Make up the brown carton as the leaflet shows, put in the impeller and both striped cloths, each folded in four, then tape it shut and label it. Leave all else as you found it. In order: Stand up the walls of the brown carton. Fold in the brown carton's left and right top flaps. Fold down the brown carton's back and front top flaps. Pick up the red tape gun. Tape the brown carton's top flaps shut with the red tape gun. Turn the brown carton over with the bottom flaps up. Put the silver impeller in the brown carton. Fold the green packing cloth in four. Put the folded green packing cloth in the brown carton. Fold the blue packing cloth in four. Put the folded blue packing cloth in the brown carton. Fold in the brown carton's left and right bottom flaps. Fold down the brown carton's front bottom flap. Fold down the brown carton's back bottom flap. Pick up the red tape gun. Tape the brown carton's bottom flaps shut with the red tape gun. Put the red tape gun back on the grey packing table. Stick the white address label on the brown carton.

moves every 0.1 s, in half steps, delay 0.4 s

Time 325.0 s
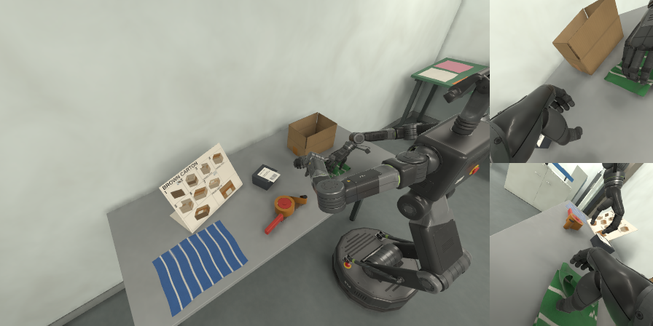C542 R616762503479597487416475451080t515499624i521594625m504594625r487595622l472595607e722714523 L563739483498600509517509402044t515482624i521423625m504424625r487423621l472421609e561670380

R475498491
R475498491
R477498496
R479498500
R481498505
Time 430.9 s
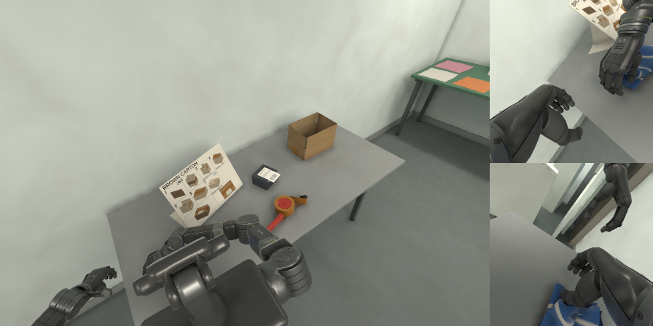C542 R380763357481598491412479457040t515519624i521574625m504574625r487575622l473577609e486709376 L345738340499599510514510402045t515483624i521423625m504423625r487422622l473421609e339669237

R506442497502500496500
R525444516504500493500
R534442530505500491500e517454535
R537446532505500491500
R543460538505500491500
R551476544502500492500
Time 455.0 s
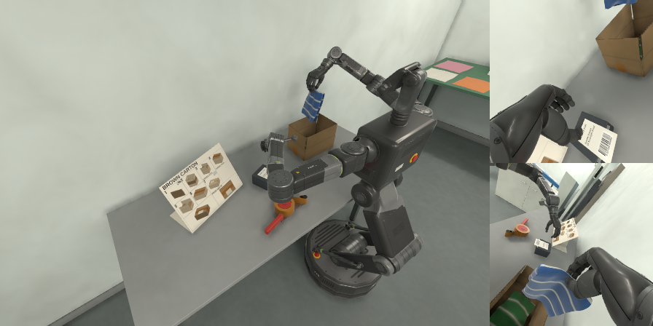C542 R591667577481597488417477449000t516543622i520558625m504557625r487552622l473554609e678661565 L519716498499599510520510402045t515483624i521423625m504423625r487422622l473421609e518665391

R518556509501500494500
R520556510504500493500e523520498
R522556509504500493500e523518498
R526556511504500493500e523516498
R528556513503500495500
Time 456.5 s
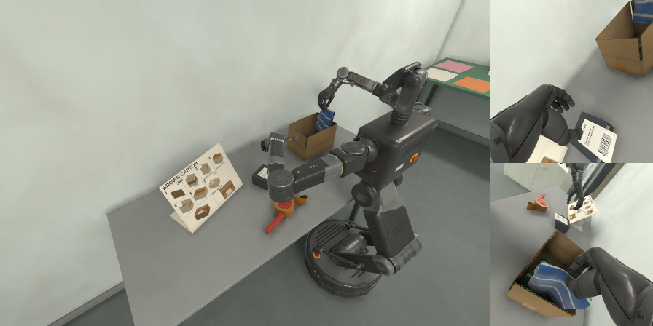C542 R614704587494600497413493450000t516543622i520558625m504557625r487552622l473554609e699677564 L519716498498599510520510402045t515483624i521423625m504423625r487422622l473421609e518665391

R494524494
R493522493
R487522490501500498500
R484524488502500497500
R478524486
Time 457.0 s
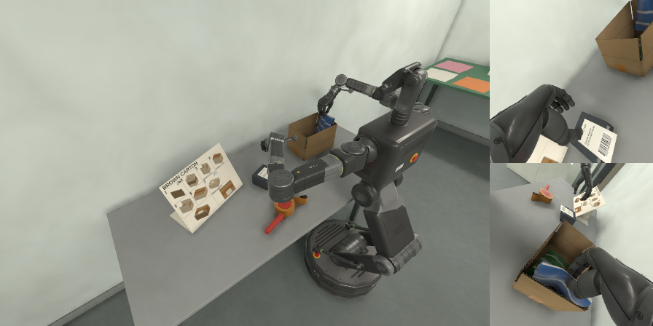C542 R615716587499600499413499450000t516543622i520558625m504557625r487552622l473554609e700681563 L519716498498599510520510402045t515483624i521423625m504423625r487422622l473421609e518665391

R476524485501500498500
R475524484501500498500
R473524483504500498500
R471526479
R472526480502500497500
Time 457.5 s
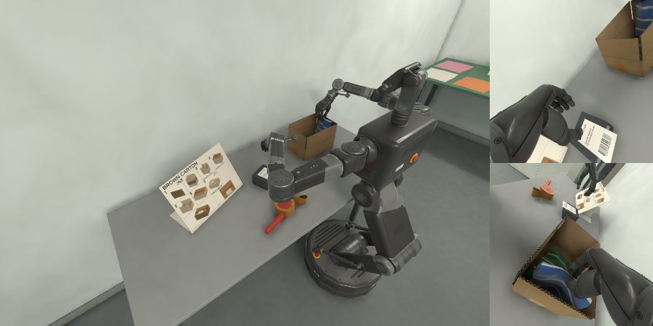C542 R612722585501600500413501450000t516543622i520558625m504557625r487552622l473554609e697683563 L519716498498599510520510402045t515483624i521423625m504423625r487422622l473421609e518665391

R471526482
R473524483501500498500
R482516487
R494506494
hold
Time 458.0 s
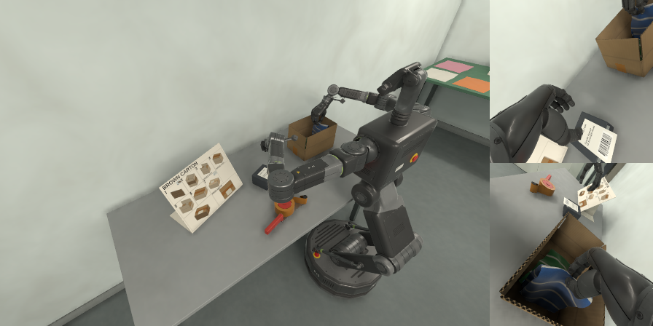C542 R605728581503600502413504450000t516543622i520558625m504557625r487552622l473554609e692686563 L519716498498599510520510402045t515483624i521423625m504423625r487422622l473421609e518665391

hold
hold
hold
hold
hold
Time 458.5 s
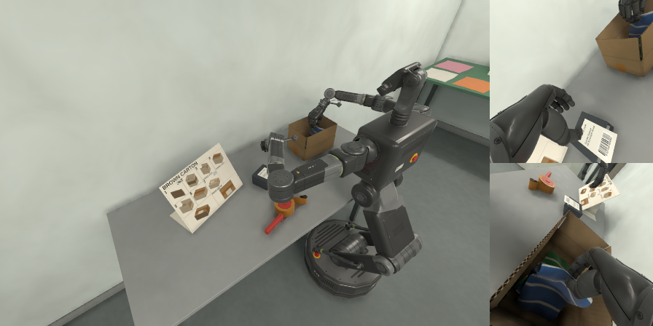C542 R601732579504600502413505450000t516543622i520558625m504557625r487552622l473554609e688688562 L519716498498599510520510402045t515483624i521423625m504423625r487422622l473421609e518665391

R493506493502500497500
R483516489
R476522485503500495500
R478522486
R477522483503500495500e475500499
R477522483503500495500
R476522485
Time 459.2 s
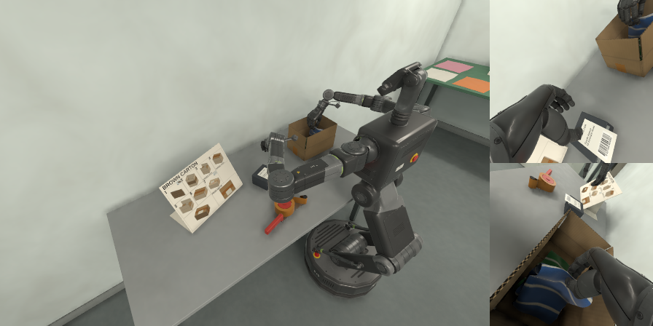C542 R598734577506600503414506450000t516543622i520558625m504557625r487552622l473554609e687688562 L519716498498599510520510402045t515483624i521423625m504423625r487422622l473421609e518665391

R476524485502500497500
R477524483502500497500
R476522482505500496500
R477524483505500496500
R476524485502500497500
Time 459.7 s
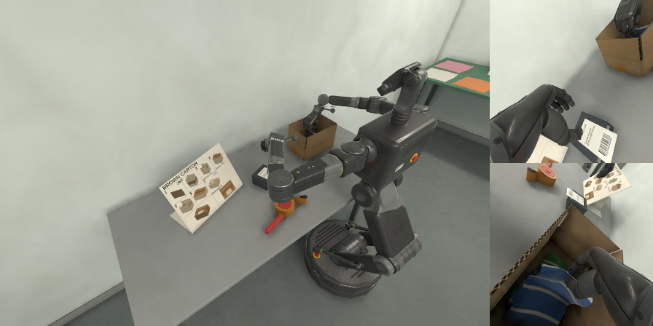C542 R592740574510599505414511450000t516543622i520558625m504557625r487552622l473554609e680689561 L519716498498599510520510402045t515483624i521423625m504423625r487422622l473421609e518665391

R476524485502500497500
R475526484
R476528482
R477528483501500498500
R481526488499500502500
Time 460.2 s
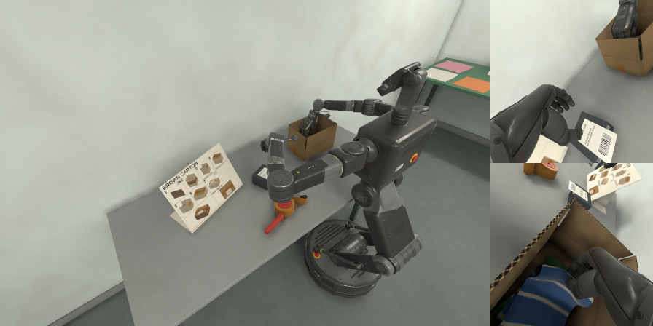C542 R586747570513599508414515451000t516543622i520558625m504557625r487552622l473554609e673691560 L519716498498599510520510402045t515483624i521423625m504423625r487422622l473421609e518665391

R486524492499500506500
hold
R499504497
R503498499499500502500
hold
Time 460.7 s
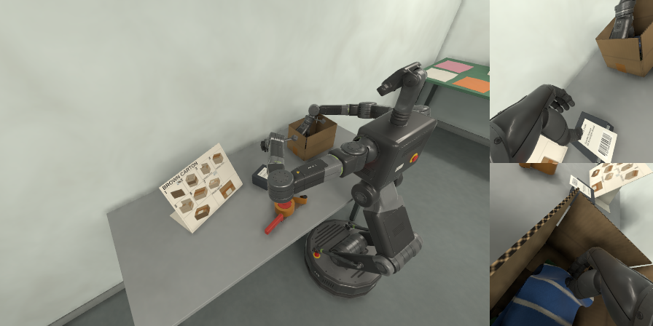C542 R580754567514599508414516451000t516543622i520558625m504557625r487552622l473554609e667694557 L519716498498599510520510402045t515483624i521423625m504423625r487422622l473421609e518665391

hold
hold
Rt503524489i499482493m500492497
R503496499499500502500t501510496i500491497m500497499r500504500l500504500
Rt500495501i501499499m500502500r500508500l500506500
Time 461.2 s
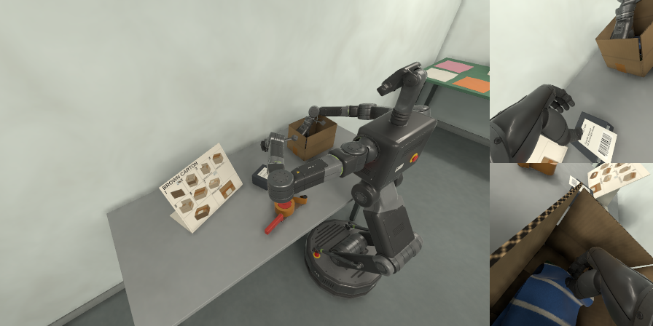C542 R579755566512599507414514451000t516543622i520558625m504557625r487552622l473554609e667696556 L519716498498599510520510402045t515483624i521423625m504423625r487422622l473421609e518665391

R503496499499500502500t500492502i501501500l500506500
R503496499499500502500t500487502i501506500m500506500r500508500l500507500
R503496499498500503500t500491501i500504500m500503500r500503500l500504500
R503496499t500492500i500507500m500506500r500506500l500507500
R503492499498500503500t500498500i500502500m500502500r500502500l500504500
R506472501498500503500t500497500i500504500m500504500r500505500l500505500
R511452505498500503500e518478513
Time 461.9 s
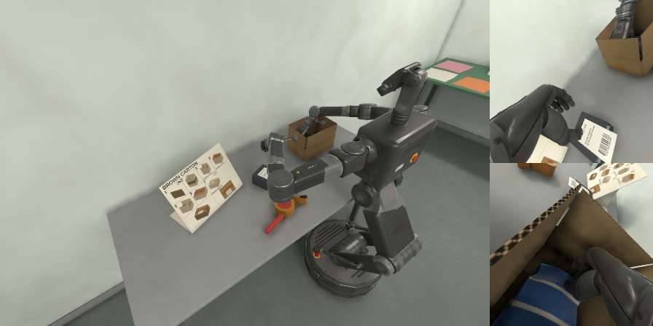C542 R579755566511599506414512450010t515535624i521560625m504560625r487561622l473561609e667696556 L519716498498599510520510402045t515483624i521423625m504423625r487422622l473421609e518665391

R515438507500500504500
R516438508497500505500
R518438509497500505500
R518438509497500505500
R520438510498500503500
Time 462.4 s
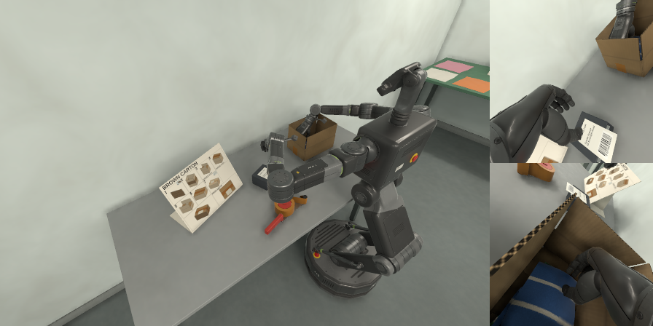C542 R580750567508600505414509450024t515527624i521567625m504566625r487567622l472569609e669695557 L519716498499599510520510402045t515483624i521423625m504423625r487422622l473421609e518665391

R518440509497500505500
R514460504
hold
hold
hold
